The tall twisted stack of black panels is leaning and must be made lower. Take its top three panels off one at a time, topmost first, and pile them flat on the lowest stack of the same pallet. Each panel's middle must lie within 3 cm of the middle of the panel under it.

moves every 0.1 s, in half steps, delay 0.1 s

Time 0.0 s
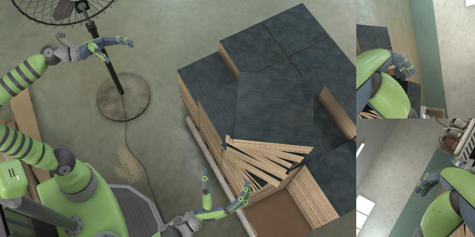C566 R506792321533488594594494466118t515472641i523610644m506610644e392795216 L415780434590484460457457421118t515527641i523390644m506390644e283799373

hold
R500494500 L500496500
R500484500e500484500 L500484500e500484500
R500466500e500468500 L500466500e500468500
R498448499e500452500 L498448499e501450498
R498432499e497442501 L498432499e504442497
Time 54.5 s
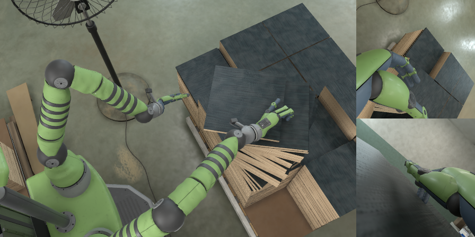C566 R564854391554582519567445549000t573612591i522580622m505584630e460797293 L467875436588526540542417462072t515502644i523416644m506416644e366771407

L551384414485544494500
L552390415483546493500
L551396421483544493500
L544412433485538494500
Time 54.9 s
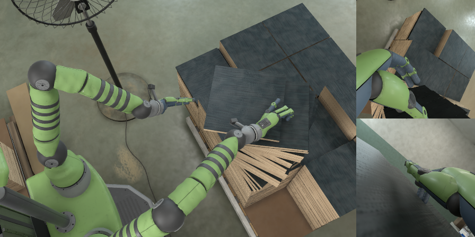C566 R564854391554582519567445549000t573612591i522580622m505584630e460797293 L476856420595526515530413461072t515502644i523416644m506416644e353765403

L534430448490530494500
Ri501498500 L521456466493520496500
L511476481
hold
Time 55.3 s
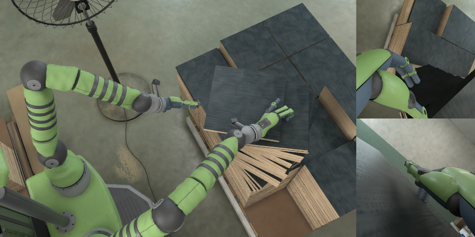C566 R564854391554582519567445549000t573612591i522580622m505584630e460797293 L481847412597524500522410462072t515502644i523416644m506416644e350765402

hold
Ri500498499
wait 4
L497502498
hold
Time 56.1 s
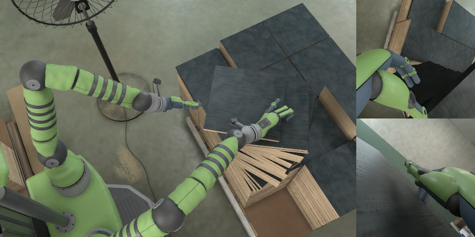C566 R564854391554582519567445549000t573612591i522580622m505584630e460797293 L482845411597524498521410462072t515502644i523416644m506416644e349765403

hold
hold
L496498500
hold
hold
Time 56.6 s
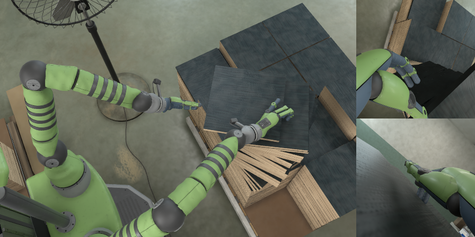C566 R564854391554582519567445549000t573612591i522580622m505584630e460797293 L481846411597524498521410462072t515502644i523416644m506416644e349765403

R504482500 L515498502500502500500t500496501i500504500m500504500
R516464495i500499499 L534496505500504500500t500495501i500505500m500505500
R529436484499500502500 L559496505500506500500t500495501i500505500m500505500
R538414469496500503500 L574498503500506500500t500496500i500505500m500505500
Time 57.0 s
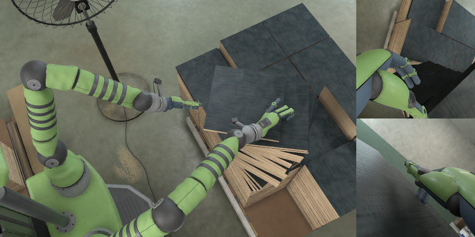C566 R564852391553582519567445549000t573612591i523579621m505584630e460797293 L483846411597524497521410462065t515499645i523419644m506419644e351765403

R536398452494502506500i500501501 L586498493500508500500t500496500i500505500m500505500
R530390439495502509500 L591498489500508500500t500495500i500505500m500505500
R522388432494500510500 L592498483500508500500t500495500i500505500m500505500
R518392432494500510500 L589498484t499495500i500505500m500505500
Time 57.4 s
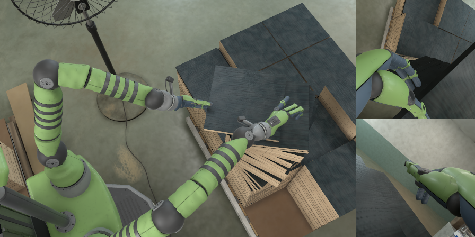C566 R570837384551584516570448550000t573612591i522579622m505584630e461796289 L497846410597524493520410462051t515492646i523426644m506426644e363770406

R513408443495500509500 L575498485500504500500t499495500i500505500m500505500
R508432457496500507500 L558498487t500495500i500505500m500505500
R504458472 L534498492t500495500i500505500m500505500
L516498495t500495500i500505500m500505500
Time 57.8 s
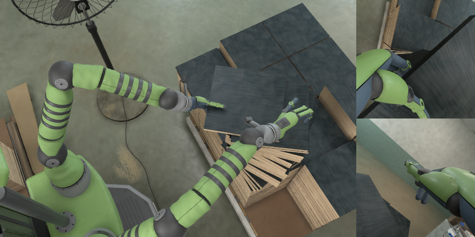C566 R573824376547587514572453551000t573612591i522579622m505584630e462796285 L508846408596525491519410461037t515484646i523432644m506432644e372774407

Lt500495500i500505500m500505500
Lt500495500i500505500m500505500
Lt500495500i500499500m500505500
Lt500495500i500499500m500505500
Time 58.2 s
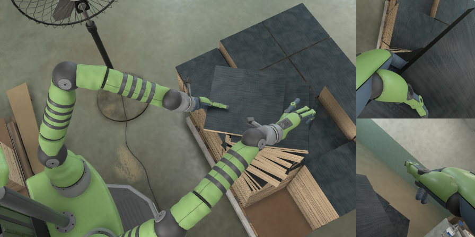C566 R573822375547587514572453551000t573612591i522579622m505584630e463796284 L510846408596525491519410461026t515479647i523436644m506438644e373774407

L498496499t500495500m500505500
Lt500495500m500505500
Lt499500500m500500499
Lt500491500i499508498m500504498
Lt501479499i498515495m500507496
Lt502470497i498519493m500511496
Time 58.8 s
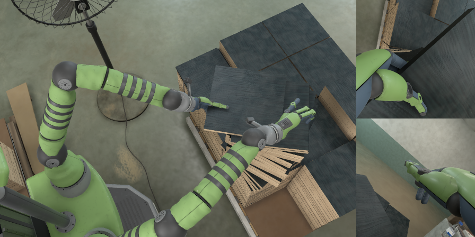C566 R573822375547587514572453551000t573612591i522579622m505584630e463796284 L510846408597524491519410461016t515471647i523436644m506443644e373774407

L498496499i498518493m500510495
Lt501474496i498519493m500512495
hold
L498496499
hold
L498496499501500498500
hold
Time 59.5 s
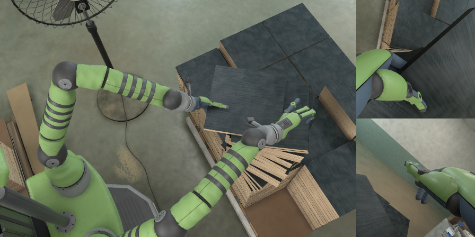C566 R573822375547587514572453551000t573612591i522579622m505584630e463796284 L510846408597524490519410462013t516468647i524437644m507443644e373774407

hold
L498488499501500494500
L497478498501500489500
L497466498501500482500
R497496498 L497454498501500478500
L497450498501500473500
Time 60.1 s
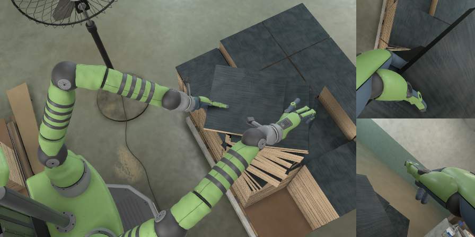C566 R573822375547587514572453551000t573612591i522579622m505584630e462796284 L510843408598520491515409462013t516467648i524436644m507442644e371773406

L497448498501502470500
L497452501501502473500
L498458499500502475500t497476495m499514494
L498470499502500480500
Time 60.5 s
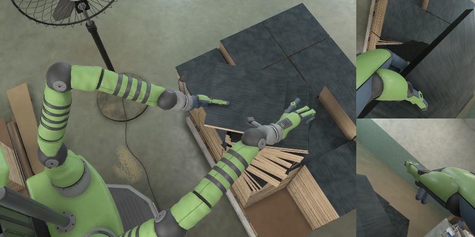C566 R573822375547587514572453551000t573612591i522579622m505584630e462796284 L510837408599510490505408462014t519467648i523434644m507441644e369771404

hold
L500484500
L501486503502500492500
Lt496476496i498521493
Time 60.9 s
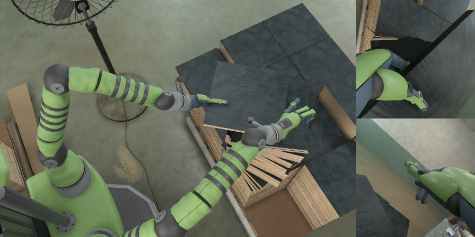C566 R573822375547587514572453551000t573612591i522579622m505584630e462796284 L510835407599504490500407462015t518468647i523434644m506441644e368769401

L501486503
hold
hold
hold
